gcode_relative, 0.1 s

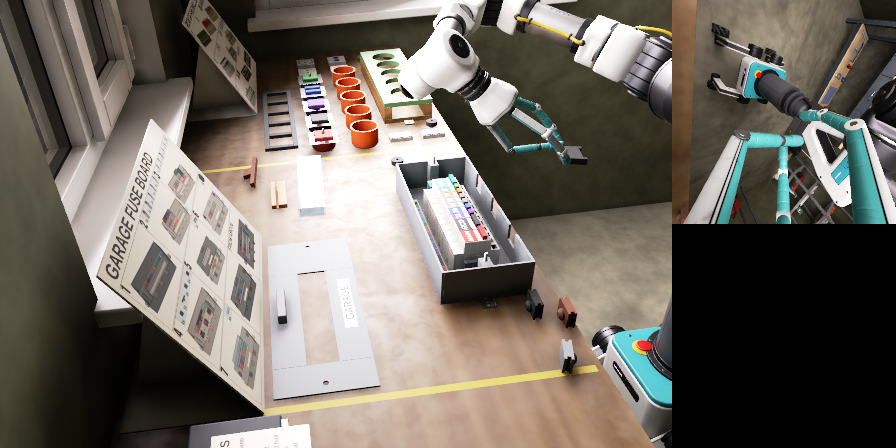R 359 -100 104, -71 16 -68, -67 14 73, 49, tips 0 25 182, 31 16 200, -30 15 200. Base. Camera 856 874 666, -6 -83 -56, -99 12 -6

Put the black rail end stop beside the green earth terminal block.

G91 G1 X10.1 Y-2.3 Z8.9 A4.6 B-3.6 C2.5 S34.4
